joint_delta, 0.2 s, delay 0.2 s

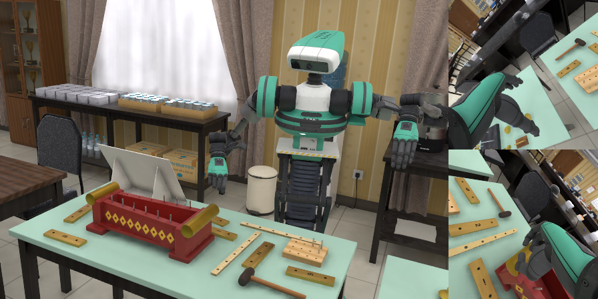R joints -3 33 13 120 43 -74 -8, 446 -319 215, 8 1 -100, 96 27 8, 6, tips 18 32 106, 18 63 108, 6 43 74, -10 40 66, -21 39 59. L joints 43 82 -22 123 80 -75 24, 437 300 414, -1 0 -100, -97 24 1, 96, tips 15 12 123, 21 -106 124, 4 -106 125, -13 -107 122, -28 -104 102. Torso joints 324. Base. Camera 1902 -36 867, -94 -18 -30, -20 98 4

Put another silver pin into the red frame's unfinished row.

R545445353495411518524501i500500500m500500500r500500500l500500499 L500500500500500501500500 B500500500
